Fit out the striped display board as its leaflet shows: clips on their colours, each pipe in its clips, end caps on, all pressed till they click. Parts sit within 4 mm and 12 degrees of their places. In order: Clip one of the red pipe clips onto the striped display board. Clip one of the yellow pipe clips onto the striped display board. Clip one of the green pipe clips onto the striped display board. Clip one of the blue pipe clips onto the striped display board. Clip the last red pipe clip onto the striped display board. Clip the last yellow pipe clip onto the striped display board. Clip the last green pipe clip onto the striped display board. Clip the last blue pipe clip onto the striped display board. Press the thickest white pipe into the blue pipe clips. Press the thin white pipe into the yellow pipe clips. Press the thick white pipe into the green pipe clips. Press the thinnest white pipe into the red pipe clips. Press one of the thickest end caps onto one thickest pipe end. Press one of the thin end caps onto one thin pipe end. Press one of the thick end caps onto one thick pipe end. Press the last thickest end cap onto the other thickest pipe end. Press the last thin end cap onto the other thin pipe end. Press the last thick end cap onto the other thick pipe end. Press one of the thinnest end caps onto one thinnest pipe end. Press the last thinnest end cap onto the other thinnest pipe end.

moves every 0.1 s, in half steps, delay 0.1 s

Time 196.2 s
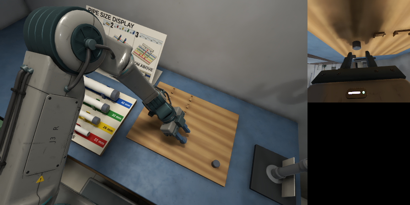C557 R547664313564571470543500590041e469548308

R499530498
R500516500
hold
hold
R499500498500500500460
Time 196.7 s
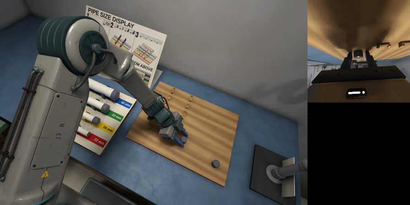C557 R547670312564571469543500590041e469553311

hold
R500500500
hold
R500496500
R500480500
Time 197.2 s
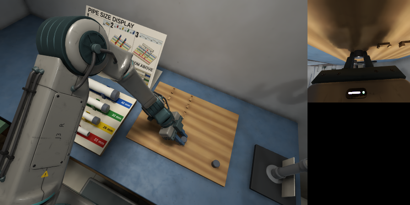C557 R547670312564571469543500590027e469553311

R496462500501500502500
R480464498502500510500
R462476496503502518500
R445492497507502527500
R432502498509502533500
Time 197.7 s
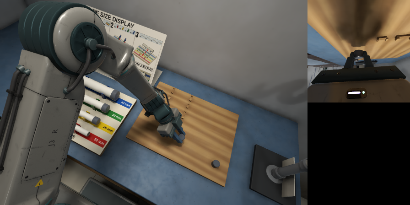C557 R539663312554579471544502590027e471541302

R426504498509502537500
R421504498510502539500
R421502498512502538500
R421502498511502537500
R422502500509502537500
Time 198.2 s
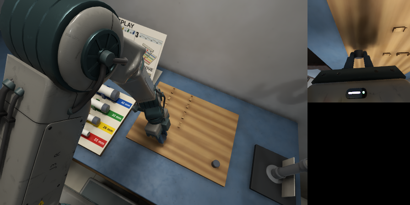C557 R519664311525595479543508590027e480532287

R422502500510504539500
R422500500510504539500
R419500499510504539500
R420500501512506538500
R420498501511508537500
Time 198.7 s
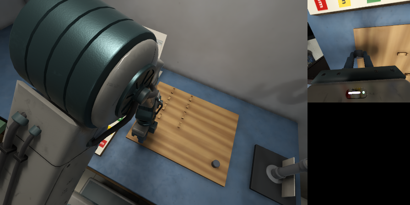C557 R498663311491599487543515589027e490529276

R422496500509506537500
R419498499510506539500
R421498498510508539500
R422496500509508537500
R420496501511508537500
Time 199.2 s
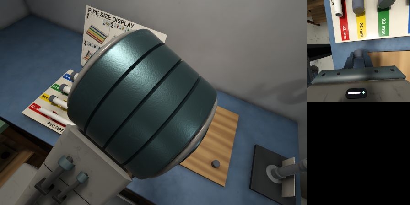C557 R477662311459591497542522588027e503533267

R420496501511510537500
R424494499509510537500
R426492500509510537500
R434494502509508533500
R446498501506508526500
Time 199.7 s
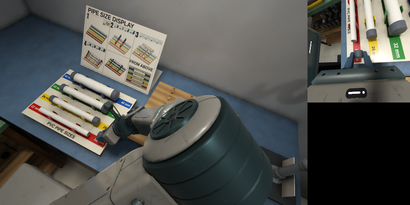C557 R459661311434575508541527587027e515542261

R464508497504506516500
R480518493504502509500
R491514495
hold
hold
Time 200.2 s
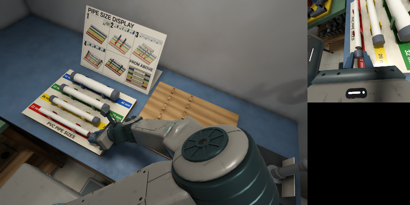C557 R452663310427567512541529587027e525553258

hold
R495498504497500499500
R490498506
R490498506497502499500
R493498503
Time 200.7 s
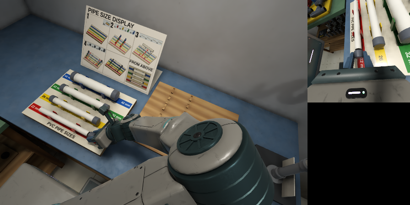C557 R450663311428568511542530586027e523552260

R493498503500500500500
R493500503
R493500503
R493500503
R488500507
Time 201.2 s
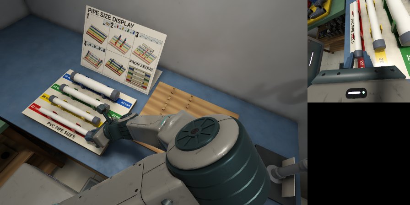C557 R449662312428568511542530586027e523553261

R482500509
R480500508
R482500508
hold
hold
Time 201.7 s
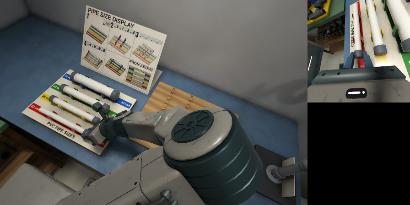C557 R445662314428568511542530586027e522553265

R498500501
R504500498
R506500498
hold
hold
